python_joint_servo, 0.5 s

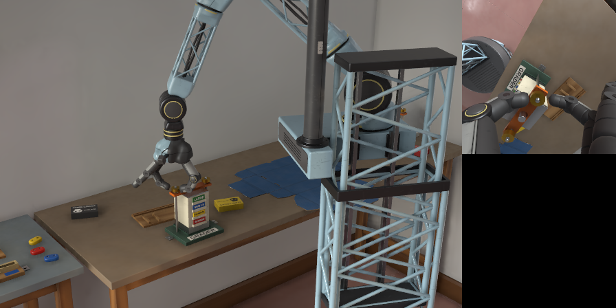R joints -67 42 7 117 -13 21 28, 229 548 165, 0 1 -100, 55 83 1, 34, tips 0 -30 158, 30 122 159, 0 27 160, -30 125 157. Torso joints 628. Base. Camera -1707 789 1078, 90 -20 -38, -21 -98 0
arm.servo_j([-1.167, 0.725, 0.127, 2.046, -0.235, 0.374, 0.497])
arm.gripper.move(0.034)
arm.move_thumb(0.000, -0.030, 0.158)
arm.move_index(0.030, 0.122, 0.159)
arm.move_middle(0.000, 0.027, 0.160)
arm.move_ring(-0.030, 0.125, 0.157)
torso.move(0.628)
base.move(0.000, 0.000, 0.000)

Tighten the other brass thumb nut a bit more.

arm.servo_j([-1.014, 0.747, 0.313, 2.047, -0.537, 0.415, -0.073])
arm.gripper.move(0.033)
arm.move_thumb(0.000, -0.029, 0.157)
arm.move_index(0.030, 0.125, 0.157)
arm.move_middle(0.000, 0.027, 0.161)
